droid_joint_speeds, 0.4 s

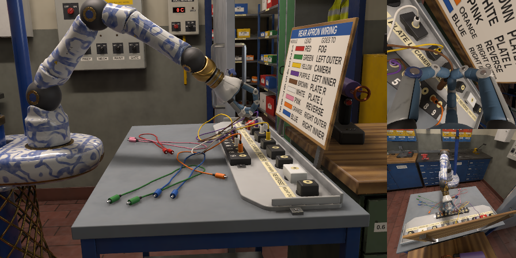R joints 21 36 8 87 49 17 2, 748 -121 996, 75 8 -65, 35 -89 29, 2, tips 0 -12 133, 5 3 133, -8 5 131. Torso joints 493. Base. Camera 520 -1242 1203, 3 97 -22, 100 -4 -3

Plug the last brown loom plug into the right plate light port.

[-0.18, 0.68, -0.35, -1.05, 0.14, 0.29, 0.86, 1.00, 0.000, 0.000, 0.000, 0.000, 0.000, 0.000, 0.000, 0.000, 0.000, 0.000, 0.000, 0.000, 0.000]
